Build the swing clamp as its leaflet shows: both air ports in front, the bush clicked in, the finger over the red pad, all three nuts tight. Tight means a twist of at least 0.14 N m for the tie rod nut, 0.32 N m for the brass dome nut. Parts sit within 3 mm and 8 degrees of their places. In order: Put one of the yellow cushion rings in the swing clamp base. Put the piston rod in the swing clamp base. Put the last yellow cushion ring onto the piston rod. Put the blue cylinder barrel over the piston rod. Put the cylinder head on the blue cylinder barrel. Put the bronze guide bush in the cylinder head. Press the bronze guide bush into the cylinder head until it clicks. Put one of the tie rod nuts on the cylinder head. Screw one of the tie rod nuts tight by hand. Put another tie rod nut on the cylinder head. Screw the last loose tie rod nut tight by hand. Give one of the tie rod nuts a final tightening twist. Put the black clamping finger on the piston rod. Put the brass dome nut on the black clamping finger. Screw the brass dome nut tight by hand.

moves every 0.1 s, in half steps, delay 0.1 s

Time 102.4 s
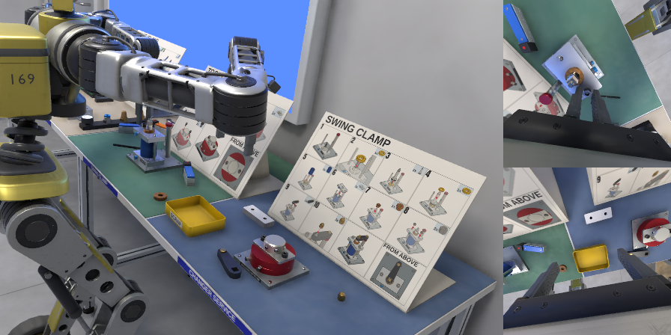C523 R502593501500600500559500419108e503548429 L434612572500600500402500518018e389553628

hold
hold
L500500500500500500482
hold
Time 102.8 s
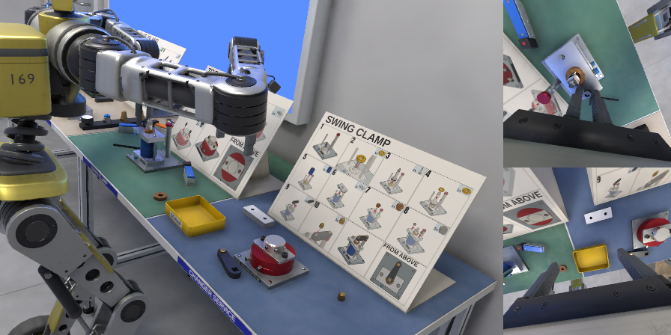C523 R502593501500600500559500419108e503548429 L435613572500600500401500515016e389552628

hold
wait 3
L500500500500544500500
L500500500500590500500
L500500500500608500500
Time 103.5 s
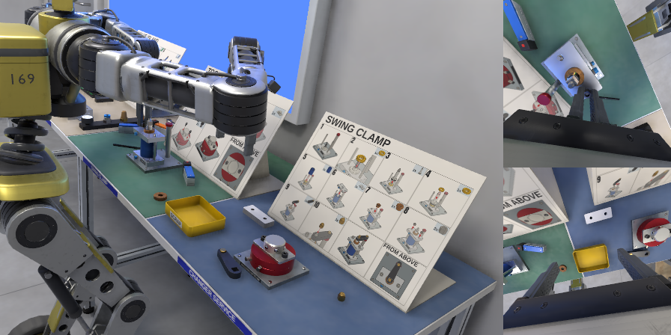C523 R502593501500600500559500419108e503548429 L434613572500600500403500526012e389552628

L502500499500608500500e504490499
L502500499500608500500
L502500499500610500500
L502500499499610498500
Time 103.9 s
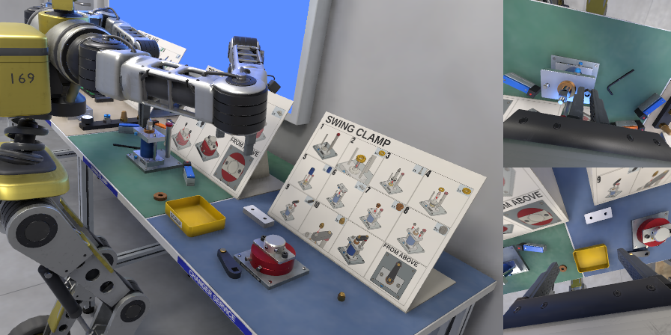C523 R502593501500600500559500419108e503548429 L434613572500600500451500587012e389551628

L502500499499610498500e500488500
L502500499500608500500
L500500497500608500500
L500500497499610498500
